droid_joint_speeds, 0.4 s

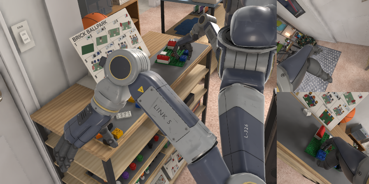R joints 80 8 -15 98 32 -83 -53, 315 -494 33, 0 0 -100, 99 -17 0, 45, tips 15 16 124, 24 76 125, 6 75 125, -10 42 58, -22 41 53. L joints 85 71 -61 119 53 -102 49, 401 411 296, 0 0 -100, -82 -57 0, 96, tips 15 12 123, 21 -106 124, 4 -106 125, -13 -107 122, -28 -104 102. Torso joints 687. Base. Camera 144 747 755, 27 -75 -60, -96 -28 -9

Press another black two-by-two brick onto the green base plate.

[-0.05, 0.09, 0.00, 0.21, 0.00, -0.24, 0.18, 0.58, 0.000, 0.016, 0.000, 0.000, -0.017, 0.000, 0.000, -0.013, 0.000, 0.000, -0.002, 0.012, 0.000, -0.002, 0.010, 0.00, 0.00, 0.00, 0.00, 0.00, 0.00, 0.00, 0.00, 0.000, 0.000, 0.000, 0.000, 0.000, 0.000, 0.000, 0.000, 0.000, 0.000, 0.000, 0.000, 0.000, 0.000, 0.000, 0.000, 0.000, 0.000, 0.000]
